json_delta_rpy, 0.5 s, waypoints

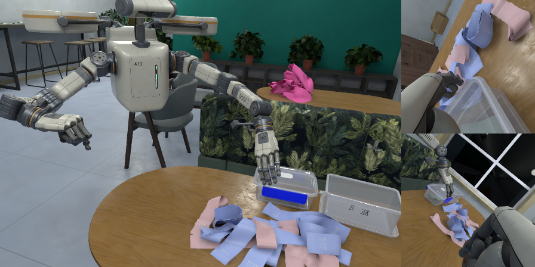R 510 -293 202, 23 45 -86, 41 76 50, 0, tips 21 44 80, 17 47 124, 6 44 75, -10 40 66, -22 39 60. L 676 257 87, 26 29 -92, -72 69 1, 96, tips 15 22 117, 21 -118 117, 4 -117 119, -12 -112 119, -28 -107 101. Camera 1313 -322 566, -83 41 -39, 43 90 4

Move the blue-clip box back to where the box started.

{"right": {"position": {"x": -0.2, "y": 0.0, "z": 0.1}, "thumb": {"thumb_x": 0.4, "thumb_y": 0.1, "thumb_z": -0.3}, "index": {"index_x": -0.2, "index_y": 0.5, "index_z": 0.4}, "ring": {"ring_x": 0.0, "ring_y": 0.0, "ring_z": -0.1}, "little": {"little_x": 0.0, "little_y": 0.0, "little_z": -0.1}}, "left": {"position": {"x": -30.4, "y": -21.1, "z": 67.6}, "rotation": {"roll": -2.3, "pitch": -1.7, "yaw": 2.8}, "thumb": {"thumb_x": -0.1, "thumb_y": 5.1, "thumb_z": -2.9}, "index": {"index_x": 0.0, "index_y": -2.8, "index_z": -2.0}, "middle": {"middle_x": 0.0, "middle_y": -4.5, "middle_z": -3.8}, "ring": {"ring_x": 0.0, "ring_y": -9.9, "ring_z": -6.5}, "little": {"little_x": 0.1, "little_y": -11.5, "little_z": -8.8}}}
